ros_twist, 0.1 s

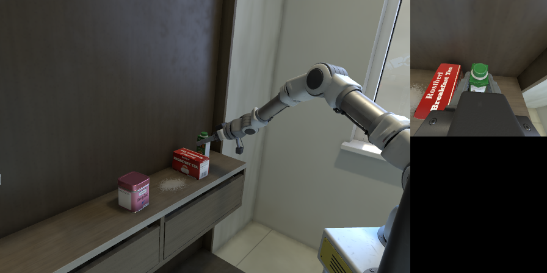R 744 346 105, 60 60 -53, 71 -71 0, 37. Camera -419 518 543, 93 -14 -33, -13 -99 7

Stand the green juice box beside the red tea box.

twist: {linear: {x: -0.005, y: 0.004, z: -0.007}, angular: {x: 0.00, y: 0.00, z: 0.00}}
gripper: {position: 0.032}
